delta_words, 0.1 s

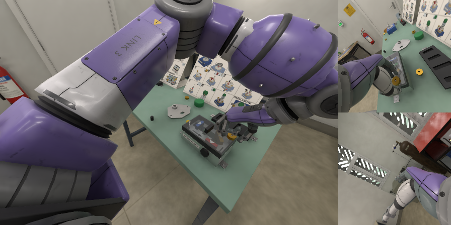R 453 -120 -91, 55 -5 83, 83 11 -54, 96, tips 15 -12 123, 21 106 124, 4 106 125, -13 107 122. L 206 285 252, 0 100 0, 77 0 -63, 33, tips 15 -23 125, 24 -71 125, 6 -71 125, -10 -40 66. Base. Head 49 37. Camera 376, 0 61 79, 100 0 0

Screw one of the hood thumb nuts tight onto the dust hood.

R right 0 L right 1 down 1 tipaway 0 close 11t500494500i500505500m500505500r500499499 B500500500
